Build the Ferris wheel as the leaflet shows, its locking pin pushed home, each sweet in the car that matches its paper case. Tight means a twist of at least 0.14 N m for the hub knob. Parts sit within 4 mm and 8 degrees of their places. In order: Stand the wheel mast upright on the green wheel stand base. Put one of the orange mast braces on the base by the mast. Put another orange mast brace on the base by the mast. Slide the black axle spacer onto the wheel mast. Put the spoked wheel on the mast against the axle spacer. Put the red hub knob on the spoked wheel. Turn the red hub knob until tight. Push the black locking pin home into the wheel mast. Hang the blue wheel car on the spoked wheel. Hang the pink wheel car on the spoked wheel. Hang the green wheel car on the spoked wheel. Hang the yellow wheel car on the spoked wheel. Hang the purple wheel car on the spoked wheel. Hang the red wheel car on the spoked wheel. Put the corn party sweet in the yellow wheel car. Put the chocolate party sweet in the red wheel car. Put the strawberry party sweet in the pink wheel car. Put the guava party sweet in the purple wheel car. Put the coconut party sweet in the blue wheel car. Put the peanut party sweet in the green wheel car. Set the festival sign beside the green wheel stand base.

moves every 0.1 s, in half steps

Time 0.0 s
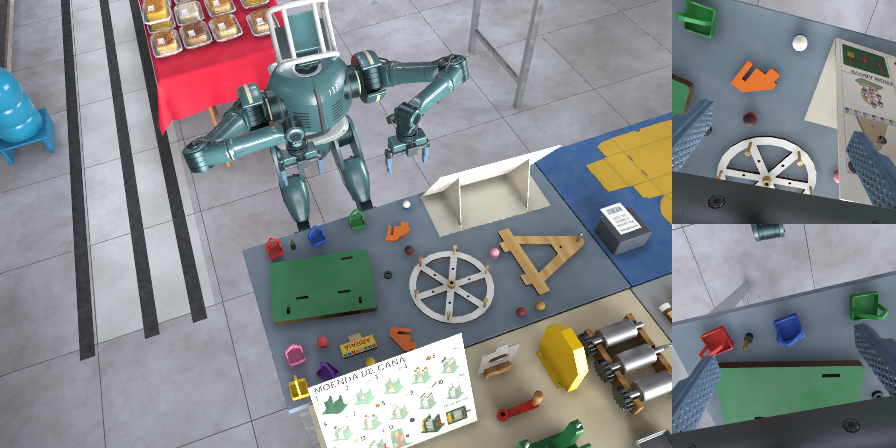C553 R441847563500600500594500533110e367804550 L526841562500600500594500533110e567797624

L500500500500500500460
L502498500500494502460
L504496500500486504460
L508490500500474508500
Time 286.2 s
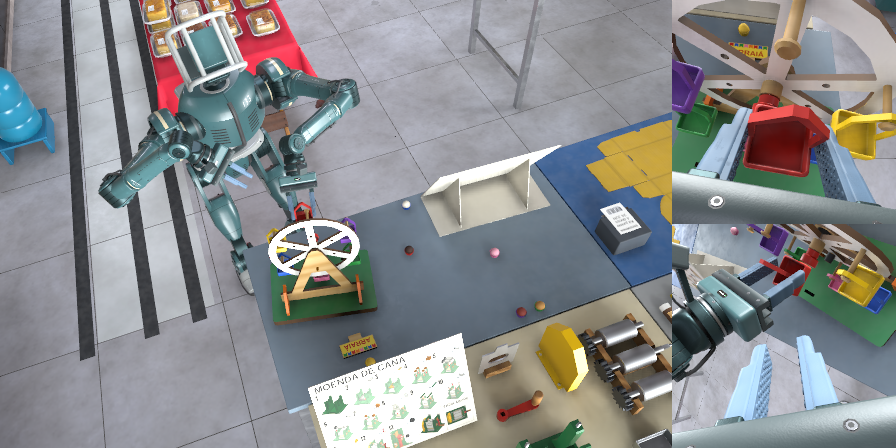C553 R409799520568573501451547426023e310803520 L447831508510568428401499485052e478803611

L520464486500506498500e496484502
L510484494
hold
hold
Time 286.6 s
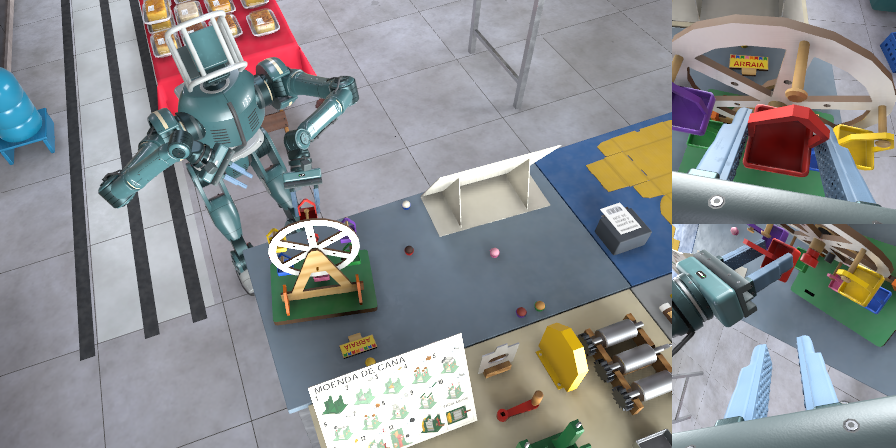C553 R409799520568573501451547426023e310803520 L450826506509568427401500488052e478801612

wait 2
L500500500
L500500492
L502500478498500500500
L501502468
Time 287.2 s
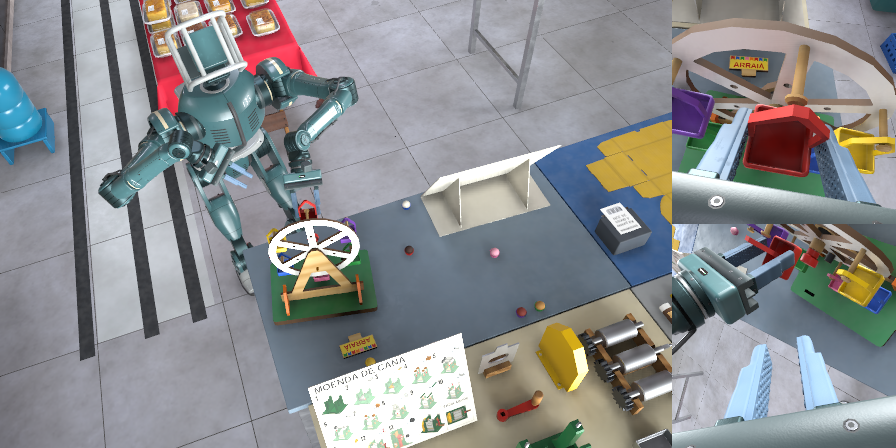C553 R409799520568573501451547426023e310803520 L450826504509568427401500487052e477802610

L503504462
L503506470
L502512482
L500514494
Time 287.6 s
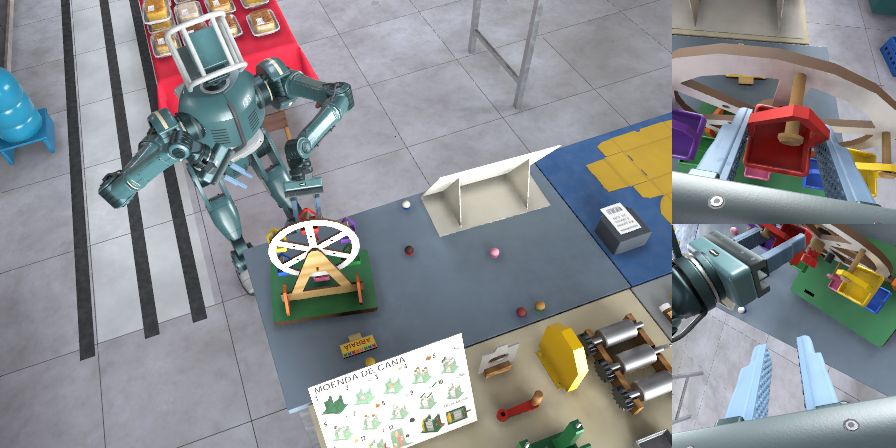C553 R409799520568573501451547426023e310803520 L450827498509568427401500488052e474803606

L500512498
L500506500
hold
hold
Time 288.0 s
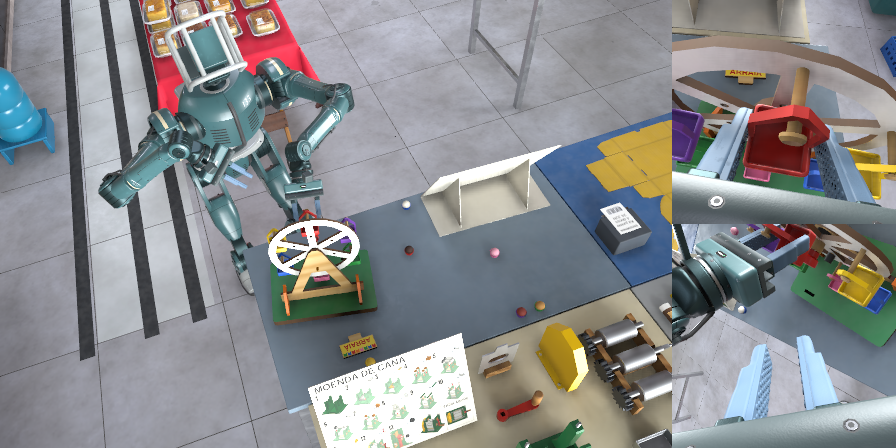C553 R409799520568573501451547426023e310803520 L450829498509568427401500488052e474804606

L500500500500500500516
hold
hold
hold
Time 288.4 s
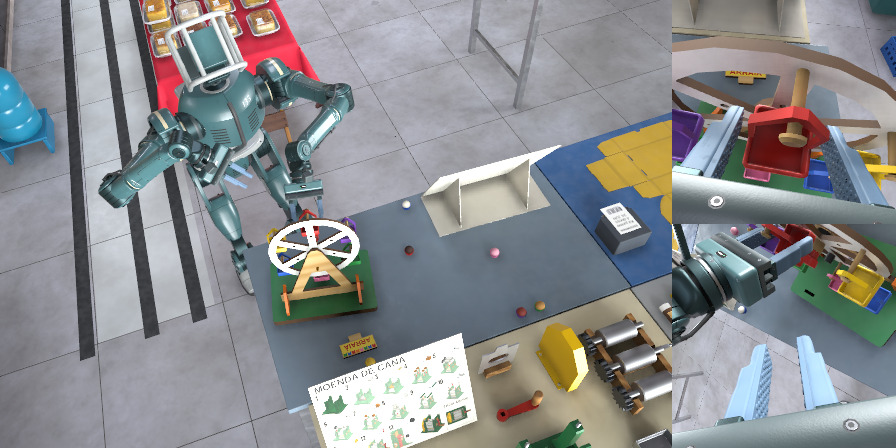C553 R409799520568573501451547426023e310803520 L450829498509568427401500488068e474804606

R500502498500500500528 L500498502
R496510490498500498500 L498490512
R490522480494500498500 L499480524
R477538466490500498500 L497466536
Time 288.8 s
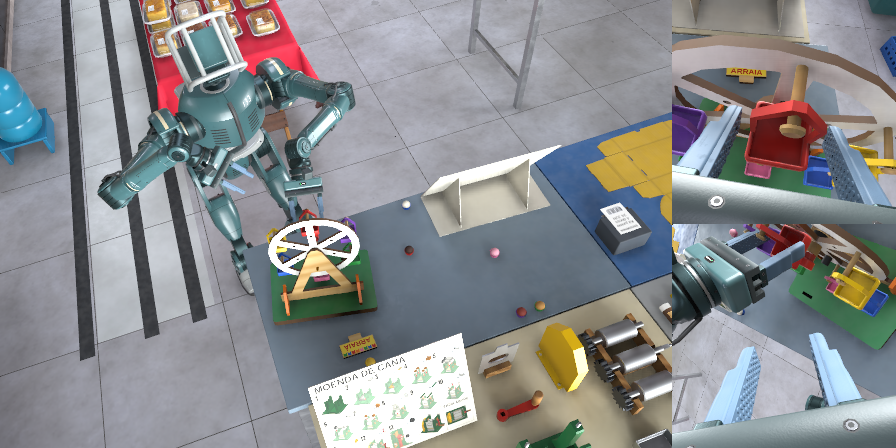C553 R408801518569573500451546426046e308805520 L450827500509568427401500488068e475803608

R471554453488500496500 L501456544
R461574439484500496500 L517444546
R457584431482500494500 L535438543
R452590425480500494500 L547436539
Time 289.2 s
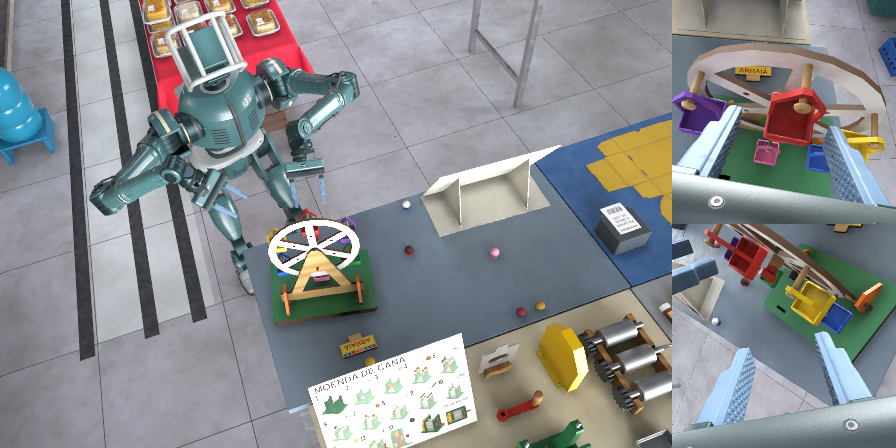C553 R401815506571570492453539421051e296814521 L453816509509567427401500488068e479798615

R452590423478500494500 L549440535
R452588425478500496500 L539454525
R452588425480498496500 L524470515
R452588423480498494500 L512486506
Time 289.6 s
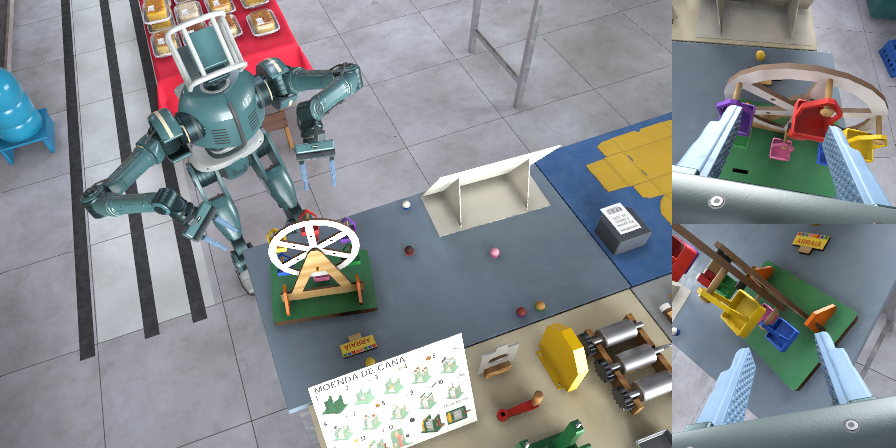C553 R391834489574565482454528416051e284823527 L461806515509568427401500488068e482796621

R452590423480500494500 L504496502
R452590423480500494500
R454588425480500494500
R452588423478500494500
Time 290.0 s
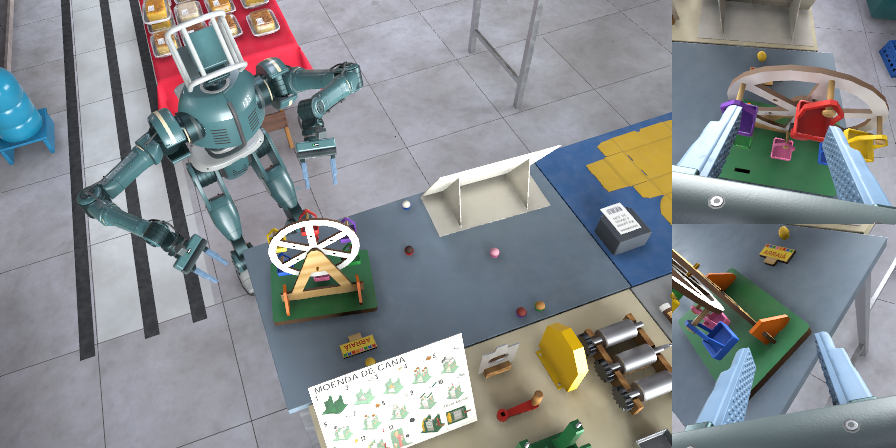C553 R382852473577558473456518412051e278828531 L462806515509568427401500488068e482795621

R452588425478500494500
R452588423480500494500
R454584427480500496500
R461574437482500496500
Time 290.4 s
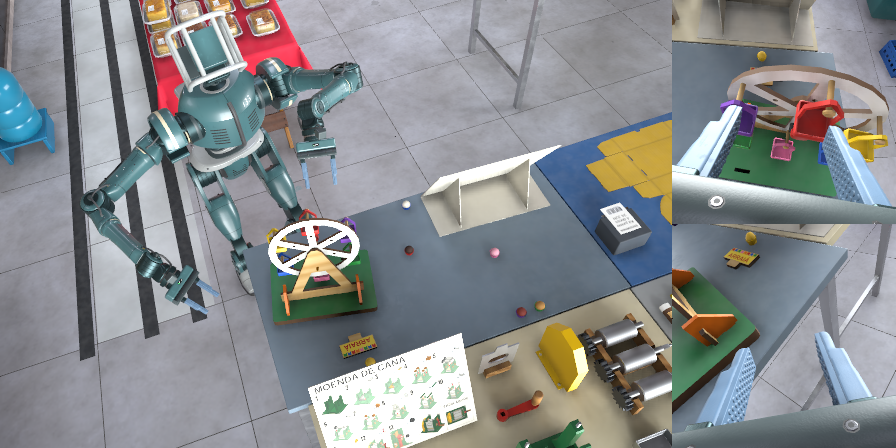C553 R372870457579550465456508411051e278834532 L462806515509568427401500488068e482795621

R467560447484498496500
R477542462488498498500
R485528476492500500500
R494514488
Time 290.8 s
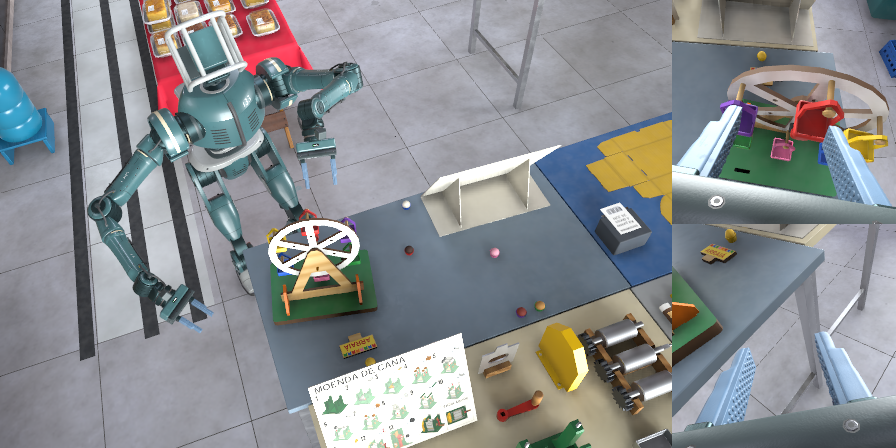C553 R367880448580546461456501410051e281841532 L462806515509568427401500488068e482795621

hold
hold
hold
B503501502
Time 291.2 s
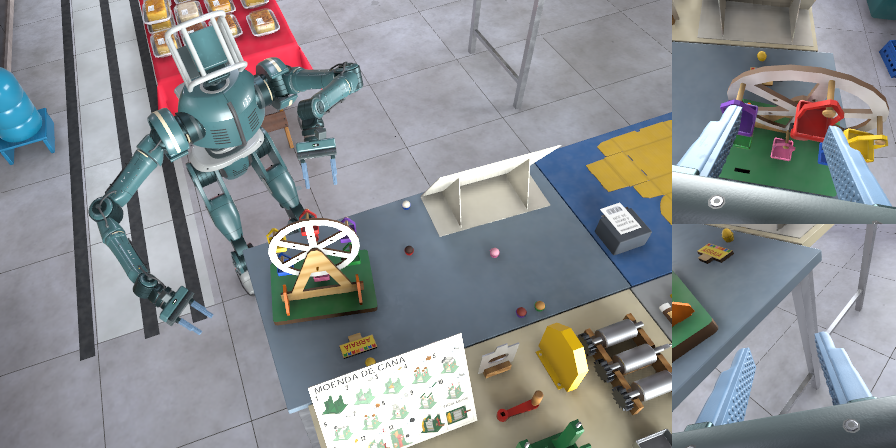C553 R367881448580545461456500410051e281842531 L462806515509568427401500488068e482795621

B511505507
B522510514
B534517521
R504502500500500500500 B544522527
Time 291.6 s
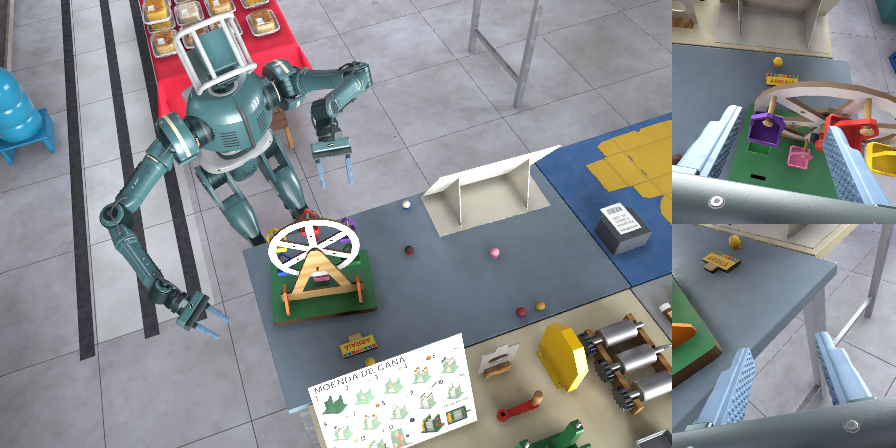C553 R385881442582545465460500408051e293842524 L477805514513568427401500483068e490795621

B552526533
B556528536
B558529537
B559530537
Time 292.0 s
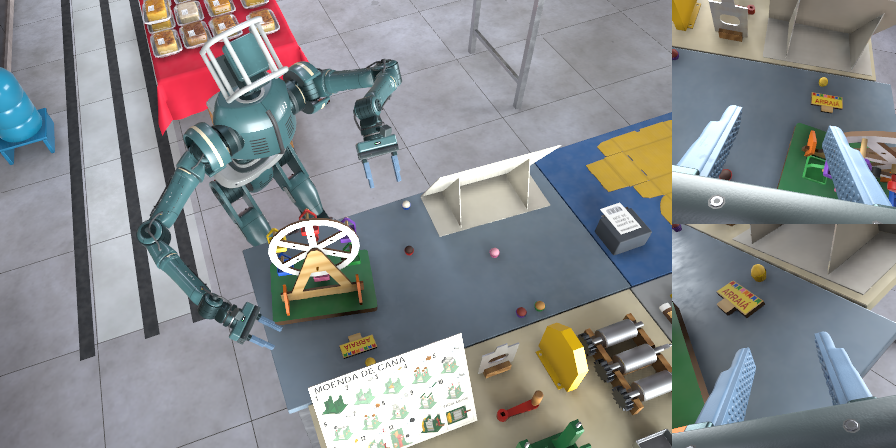C553 R428881433585545473470500405051e327842506 L512806514520568429404500473068e513795621

B556529536
B551526533
B544522528
B534517522
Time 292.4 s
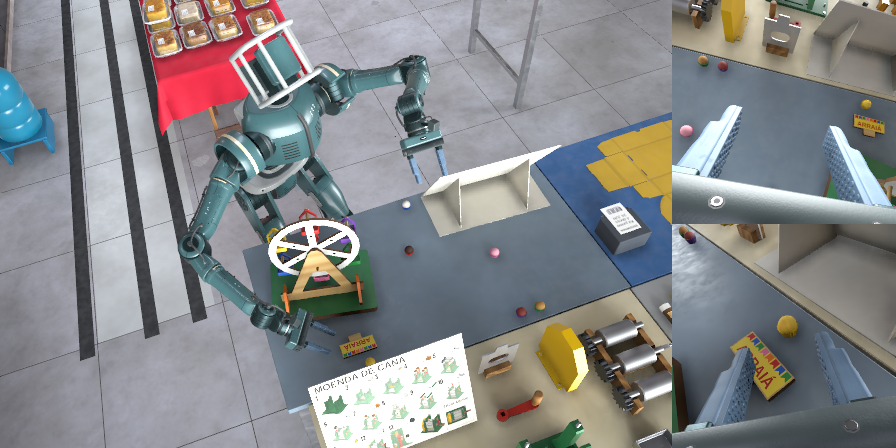C553 R467881429587545481479500402051e361842491 L543806517526568431407500464068e535795624

B523511515
B512505508
hold
hold
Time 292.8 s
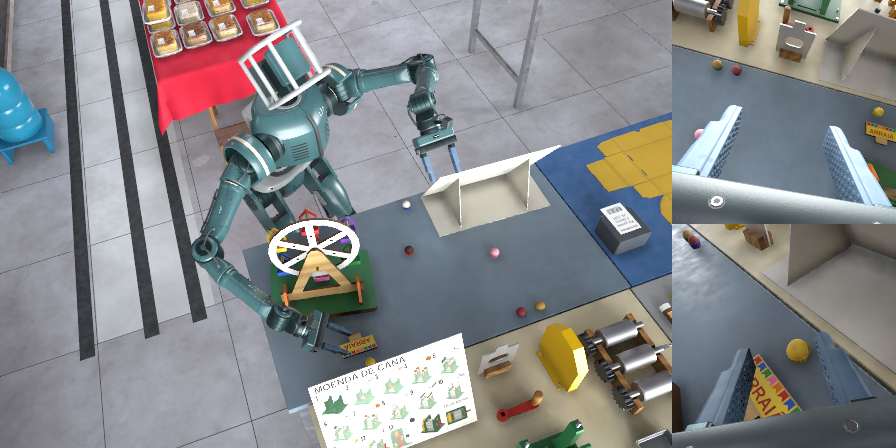C553 R475881429588545483481500402051e371842487 L550806518527568432407500463068e542795626

hold
hold
hold
hold
R502512498
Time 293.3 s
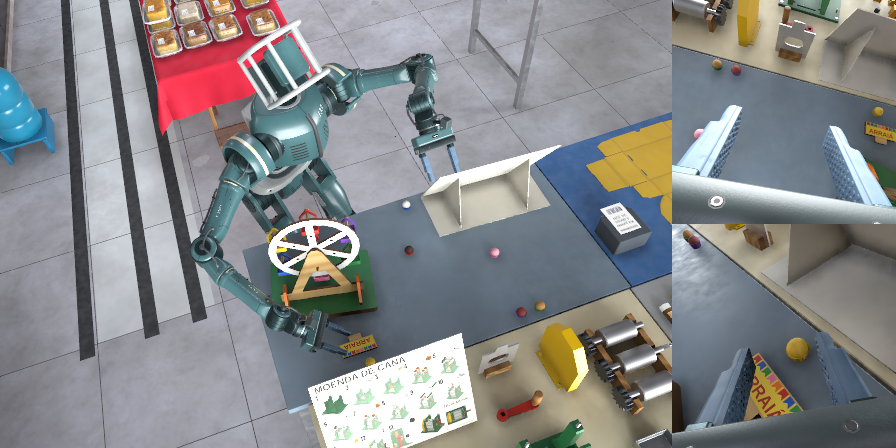C553 R475881429588545483481500402051e371842487 L549806518528568432407500462068e542795625

R506526496
R508544494
R510552492
R508548494
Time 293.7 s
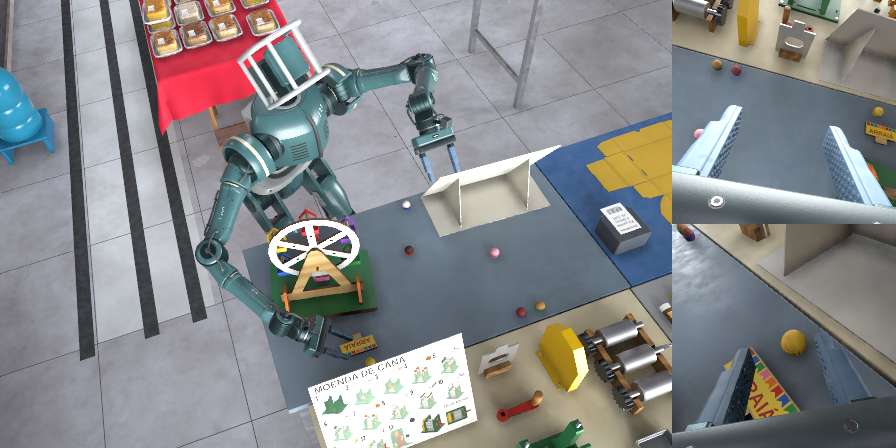C553 R477889427588545483481500402051e375846488 L549806518528568432407500462068e542795625

R506534496
R502516498
hold
R500500500
hold
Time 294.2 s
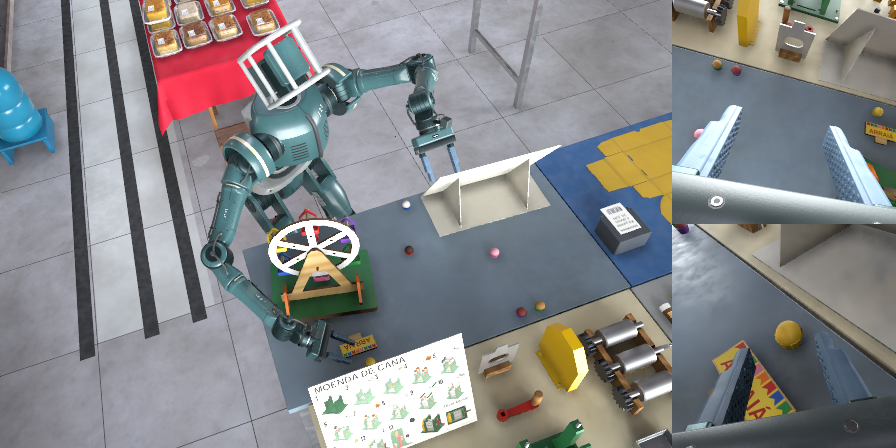C553 R478893427588545483481500402051e377849488 L550806518528568432407500462068e542795625

R502502500500500500497
R512510498500498500496
R524520493
R538532489500498500497
